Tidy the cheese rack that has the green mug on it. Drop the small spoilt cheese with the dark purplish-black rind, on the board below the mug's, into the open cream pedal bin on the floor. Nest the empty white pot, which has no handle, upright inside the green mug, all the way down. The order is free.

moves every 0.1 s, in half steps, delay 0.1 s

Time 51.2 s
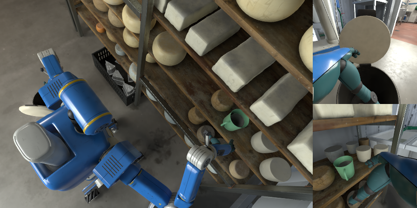C567 R603713297525570567594500465096t515488623i521605624m504606625e555744223 L335866411436573477467501594096t514536606i521371607m504369608e376758421

L527428481501476504500t501501500
L520440475499480504500
L513458477499486504500
L506476485499490502500
hold
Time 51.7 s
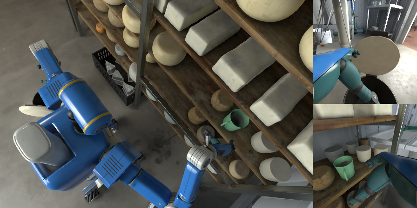C567 R603713297525570567594500465096t515488623i521605624m504606625e555744223 L340852406437571467453499588096t515536607i521371607m504369608e373745422

hold
L500498500
hold
hold
hold
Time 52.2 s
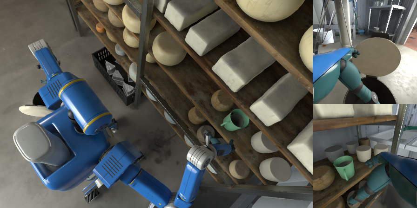C567 R603713297525570567594500465096t515488623i521605624m504606625e555744223 L340852406438571466452499588096t515537607i521371607m504369608e373745422

hold
hold
hold
hold
hold
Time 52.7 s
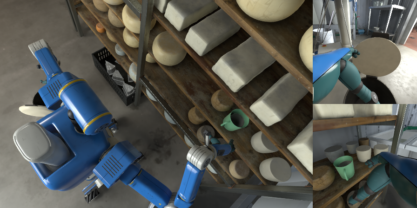C567 R603713297525570567594500465096t515488623i521605624m504606625e555744223 L340852406438571466452499588096t515537607i521371607m504369608e373745422

done
